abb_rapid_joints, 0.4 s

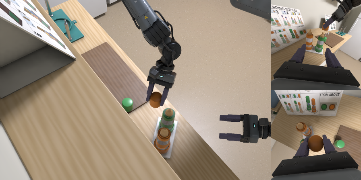R joints 69 64 -106 129 -33 -52 -61, 417 -225 208, 56 9 -83, 15 -99 0, 46. L joints 30 53 -87 104 9 17 -142, 379 42 180, 34 -92 -21, -94 -35 -1, 66. Torso joints 678. Base. Camera 977 -1 1197, -47 -27 -84, -50 86 1
T_ROB_R: MoveAbsJ [69.2,63.7,-106.3,129.1,-33.0,-51.8,-60.5], vmax, fine, tool0;
T_ROB_R: g_MoveTo 46.2;
T_ROB_L: MoveAbsJ [30.3,52.6,-87.0,104.4,8.7,16.7,-141.8], vmax, fine, tool0;
T_ROB_L: g_MoveTo 65.8;
Set_torso [677.7];
Set_base [0.0,0.0,0.0];

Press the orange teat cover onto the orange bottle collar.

T_ROB_R: MoveAbsJ [72.3,49.6,-102.4,124.1,-46.5,-51.7,-48.3], vmax, fine, tool0;
T_ROB_R: g_MoveTo 41.0;
Set_base [0.0,0.1,0.0];
